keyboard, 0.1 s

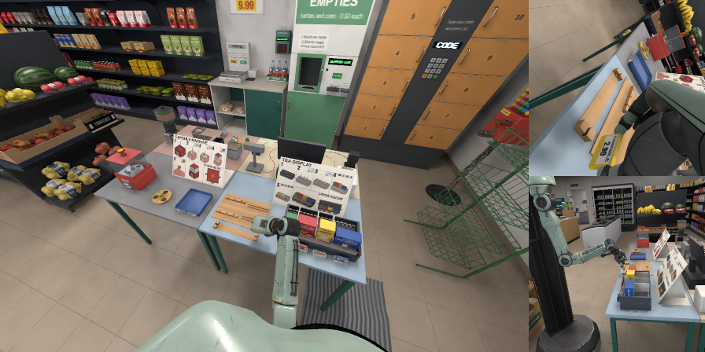R -4 801 458, 12 92 38, -95 -1 32, 29, tips 19 22 149, 19 88 150, 8 52 77, -13 50 69. Base. Head 51 43. Camera 896, 0 68 73, 100 0 0

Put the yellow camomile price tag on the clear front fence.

> d19 s17 x15 ring 0 1 -1
